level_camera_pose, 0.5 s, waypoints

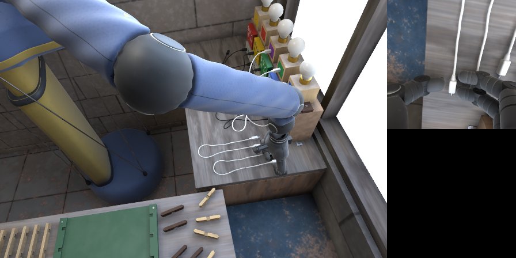R 217 894 466, 6 100 1, -21 0 98, 20, tips 0 -22 159, 15 21 160, -15 20 160. Camera 1683, -8 81 58, 100 10 0
R554723366506600501479500598020t500500500i500500500m500500500

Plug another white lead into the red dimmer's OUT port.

R555724361507600500490500599020t500499500m500501500
